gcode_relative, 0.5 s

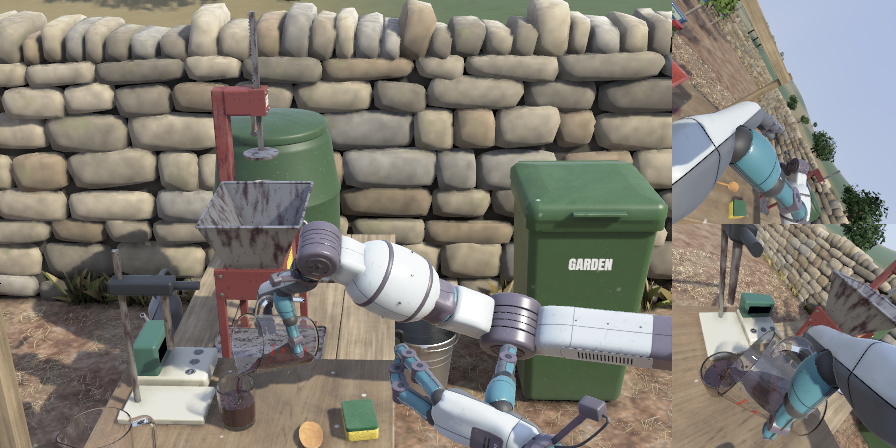R 1027 -334 158, 1 8 -100, 65 -75 -5, 104, tips 21 -8 153, 30 116 155, 6 116 155. L 707 159 429, 10 -99 13, -99 -11 -1, 119, tips 21 13 152, 30 -130 154, 6 -130 154. Camera 786 1071 1012, 8 -92 -39, -100 -7 -3

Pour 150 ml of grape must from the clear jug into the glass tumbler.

T1 G91 G1 X-7.9 Y-5.9 Z-19.4 A9.0 B-10.1 C-0.8 S88.1
T2 G91 G1 X0.0 Y0.1 Z0.0
